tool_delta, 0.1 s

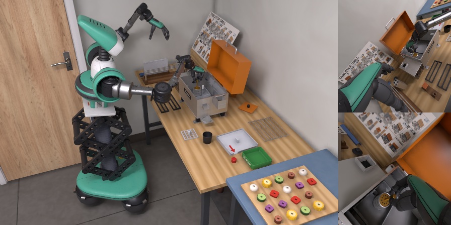R 147 1098 1897, 3 100 -1, 82 -2 57, 4, tips 16 37 125, 24 56 125, 6 58 125, -10 42 56, -22 42 51. L -103 862 2082, -1 100 0, -99 -1 14, 96, tips 15 12 123, 21 -106 124, 4 -106 125, -13 -107 122, -28 -104 102. Base. Camera 1265, -2 58 81, 100 4 0

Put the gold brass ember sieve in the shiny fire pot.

R500500509500500500496t499511496i499496498m500492497r500500500l500500500 L500500500 B500500500
